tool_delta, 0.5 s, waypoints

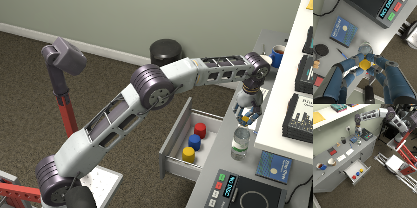R 305 1040 989, 0 100 0, -99 0 -15, 3, tips 19 -9 146, 18 10 146, -18 11 146, -18 -11 146. Camera 1724, -2 69 72, 100 3 0

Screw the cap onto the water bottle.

R500500505500500518497t499505498i500492497m500491496r500509496
